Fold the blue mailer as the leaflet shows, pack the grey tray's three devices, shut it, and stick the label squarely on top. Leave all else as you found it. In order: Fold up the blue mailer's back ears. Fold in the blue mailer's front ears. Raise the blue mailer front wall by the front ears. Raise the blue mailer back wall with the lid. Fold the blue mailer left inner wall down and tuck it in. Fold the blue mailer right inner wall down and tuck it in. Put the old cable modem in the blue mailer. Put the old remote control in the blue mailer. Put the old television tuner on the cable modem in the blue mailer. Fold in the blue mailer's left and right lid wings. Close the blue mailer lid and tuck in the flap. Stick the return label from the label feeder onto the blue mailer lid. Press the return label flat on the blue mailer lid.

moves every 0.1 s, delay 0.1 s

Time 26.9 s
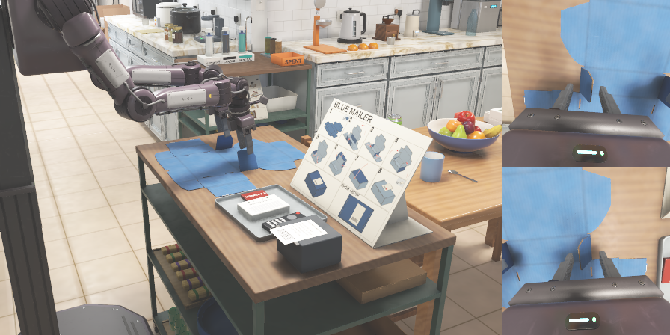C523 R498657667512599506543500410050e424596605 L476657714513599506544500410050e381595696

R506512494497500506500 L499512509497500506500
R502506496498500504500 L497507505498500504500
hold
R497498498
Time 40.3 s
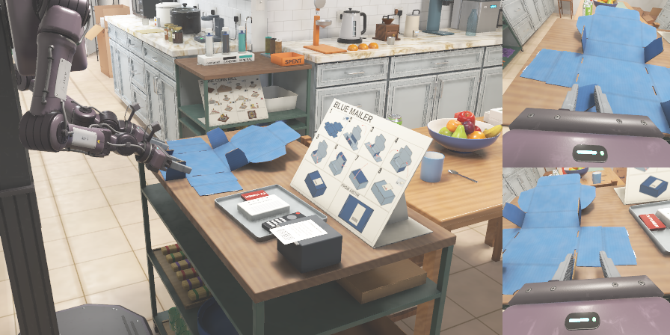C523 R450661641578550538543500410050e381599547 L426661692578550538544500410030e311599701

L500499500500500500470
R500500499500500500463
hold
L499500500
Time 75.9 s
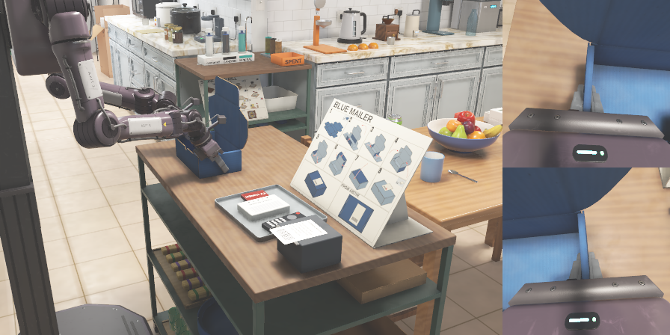C523 R479670659548585524544500410010e405606572 L454669709547585523544500410010e340606702

R501495499
hold
hold
hold
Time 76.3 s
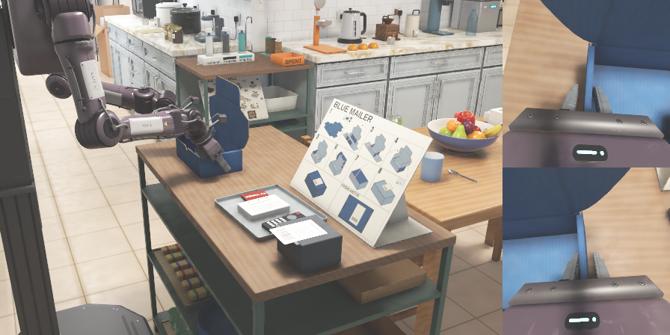C523 R480668659549584524544500410026e405606571 L454668710548584524544500410026e339605702

R499497500 L500496499
R498481499 L496477497
R495464497500500500540 L491458496500501499504
R493457495500500500540 L489452499500505499500
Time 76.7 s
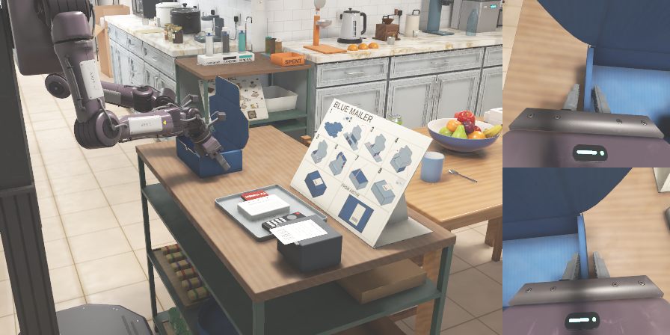C523 R480663659549584524544500410026e404605569 L453661709549584524544500410026e335605703

R494459492500500500540 L490457504500509499500
R498470480500499500540 L493470510500513498500
R502482468500498500540 L495484516500516498500
R505492460499499501539 L496491518500518498500
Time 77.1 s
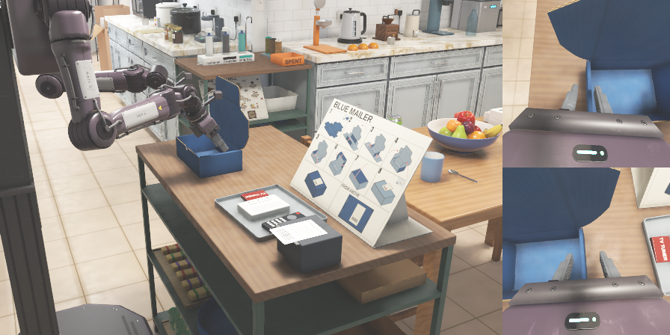C523 R478648654549584524544500410058e402605564 L450646711553583517532499405030e330605699

R507497458499499501500 L496493517500519498500
R511499459499499502500 L495495517500519498500e522503489
R516501461498499503500 L495495518500519498500
R520502463497499503500 L495495518500519498500
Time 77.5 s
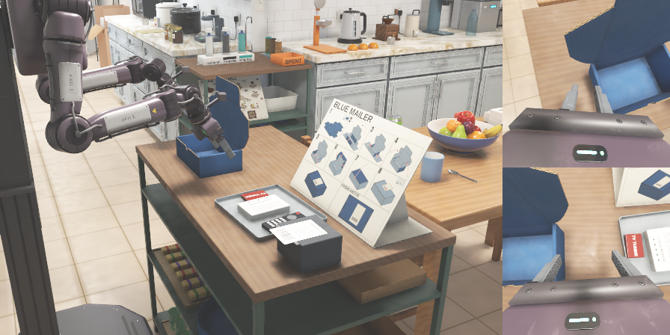C523 R483646634546586524546500411097e386606566 L448642720559581500501499400030e338608689

R521503463497499504500 L497494517500519498500
R521503462498500504500 L499494514500519499500
R521503462498500504500 L501494511500519499500e515489544
R521502462498499504500 L504493508499519498500e509485551
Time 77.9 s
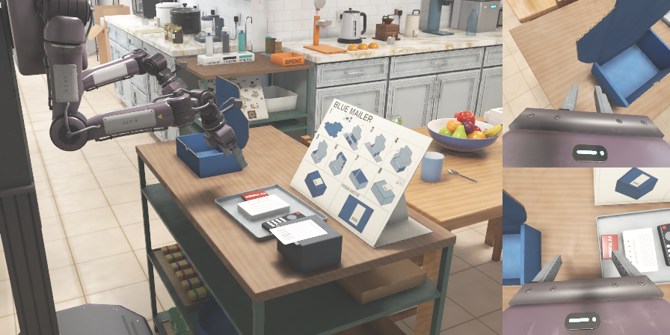C523 R493647617540589522548500412097e388608580 L447640728559579482472500404030e347605703

R521502463498499504500 L507494507499519498500e511481549
R522502463497500504500 L510494505499519498500e515478545
R522502462497500504500 L512495503499518499500e521475539
R521505462498499505500 L514495501499518499500e525472536
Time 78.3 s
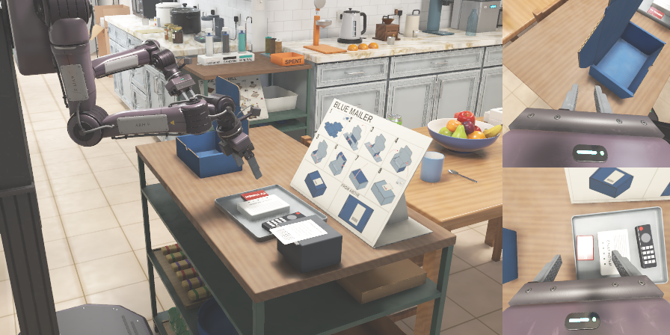C523 R502648604535592519549500413097e397607586 L451638730554577467448500415030e350598719

R519511466498499505500 L515494500499519498500e527468534
R512524478498500504500 L514495501498519498500e531463531
R504533489498500503500 L512495502498517498500e533462525
R500522496 L506496503500510499500e522475513
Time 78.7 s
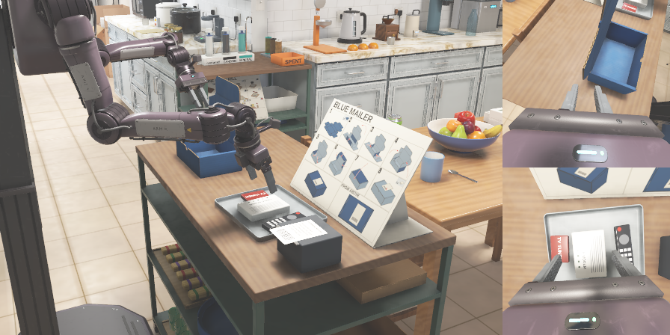C523 R510655590528595517550501413097e408606583 L458636731544575450426499433030e361585734

R498506499 Le510490503
R498499500
hold
hold
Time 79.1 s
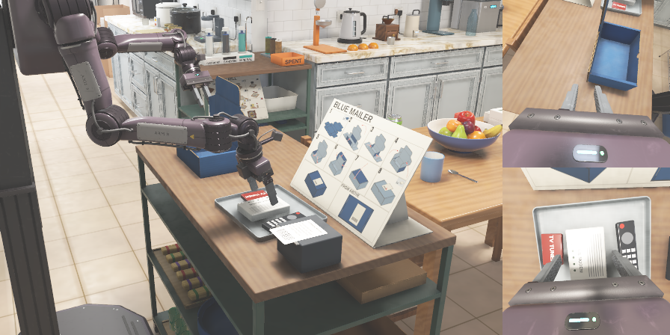C523 R511661589527595516550500413097e409605579 L459635732540575447420500440030e366578737

hold
hold
R500499499
hold
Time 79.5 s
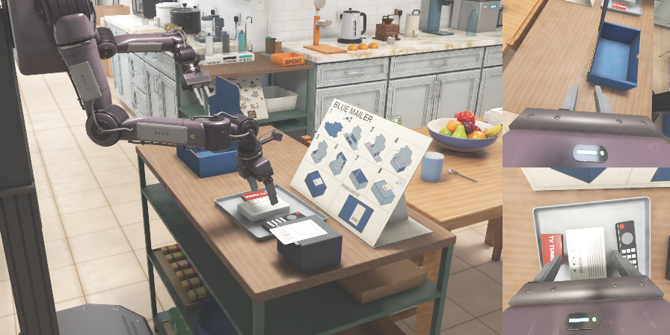C523 R511661589527595516550500413097e409605579 L460635732540575447420500440030e366578737

hold
hold
hold
R493499495 L499499499
R489499492
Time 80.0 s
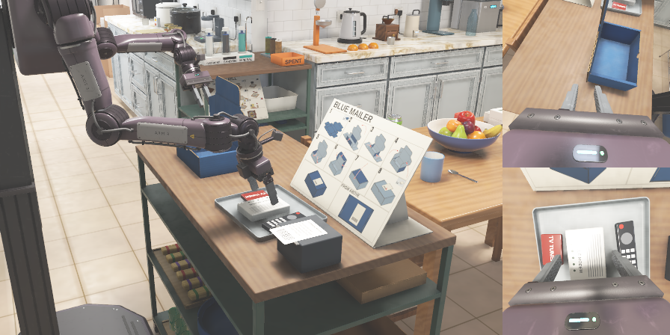C523 R511660589527595516550500413097e408605579 L460635732540575447420500440030e366578737

R492508494
R496518498
R498518499 L499499499
R500512499
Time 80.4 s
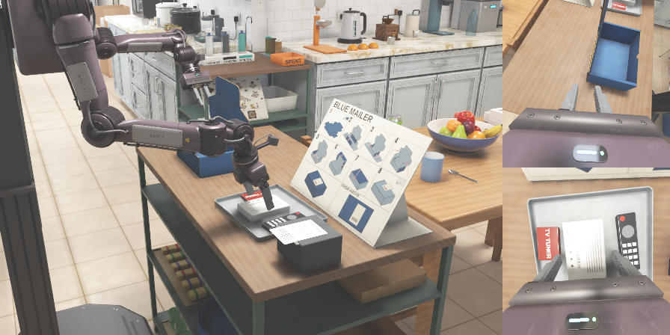C523 R508665587527595516550500413097e406606578 L459635732540575447420500440030e366578737

R500509500
R499508500
R498505499
R498501499
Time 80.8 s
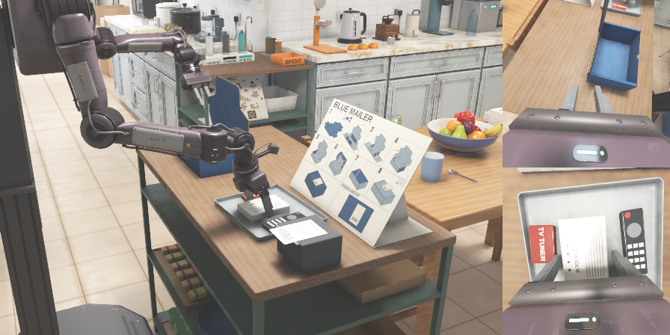C523 R508670587527595516550500413097e406606575 L460635732540575447420500440030e366578737

hold
R499499500500500500480
hold
hold
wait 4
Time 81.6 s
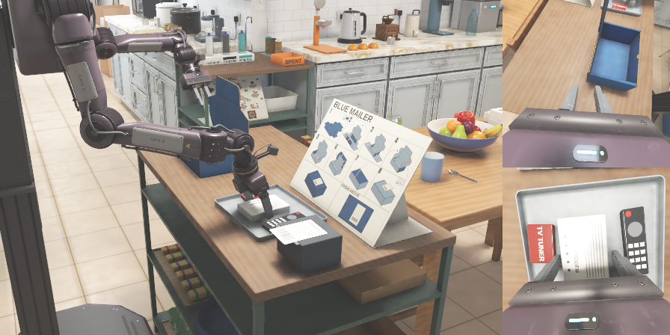C523 R508670587527595516550500413097e406606575 L460635732540575447420500440030e366578737

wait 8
R498499500
hold
hold
hold
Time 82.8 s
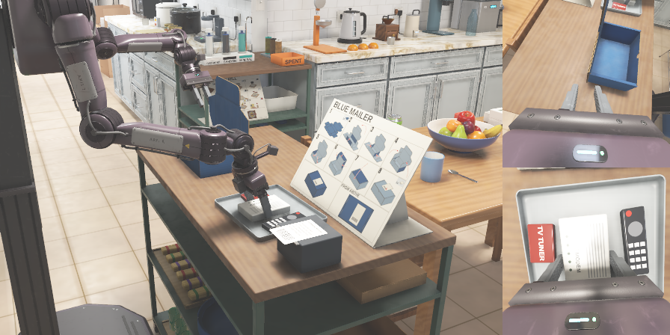C523 R508670587527595516550500413085e406606575 L460635732540575447420500440030e366578737

R497478504
R493458509500501500500
R487457521
R479465533500501500500
